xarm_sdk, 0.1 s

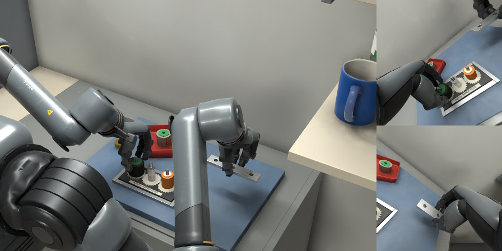R 543 -278 119, 0 0 -100, 100 -8 0, 19, tips 17 27 123, 25 63 125, 6 63 125, -14 43 56. L 499 -51 79, 0 -1 -100, -100 7 0, 37, tips 17 -18 124, 26 -73 125, 6 -71 125, -14 -43 57. Camera -315 -601 885, 72 37 -59, 46 -89 1
right.set_servo_cartesian([542.5, -278.5, 118.7, -180.0, -0.3, 85.7])
right.set_gripper_position(169)
right.move_thumb(16.7, 27.2, 123.4)
right.move_index(24.9, 62.7, 124.7)
right.move_middle(5.6, 62.9, 124.6)
right.move_ring(-13.6, 42.9, 56.3)
left.set_servo_cartesian([499.3, -51.3, 78.7, 179.8, -0.3, -94.0])
left.set_gripper_position(329)
left.move_thumb(17.1, -18.3, 123.7)
left.move_index(25.8, -72.5, 125.5)
left.move_middle(5.6, -71.3, 124.6)
left.move_ring(-13.5, -42.6, 56.5)

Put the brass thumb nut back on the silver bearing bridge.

right.set_servo_cartesian([542.4, -278.4, 119.1, -180.0, -0.2, 85.7])
right.set_gripper_position(39)
right.move_thumb(18.0, 42.0, 119.5)
right.move_index(24.0, 55.3, 122.5)
right.move_middle(5.6, 55.5, 121.3)
right.move_ring(-13.5, 43.0, 56.2)
left.set_servo_cartesian([504.5, -44.9, 99.8, 179.8, -0.3, -95.5])
left.set_gripper_position(553)
left.move_thumb(17.1, -4.4, 123.7)
left.move_index(26.9, -87.5, 124.5)
left.move_middle(5.6, -87.3, 124.6)
left.move_ring(-13.5, -41.7, 61.0)
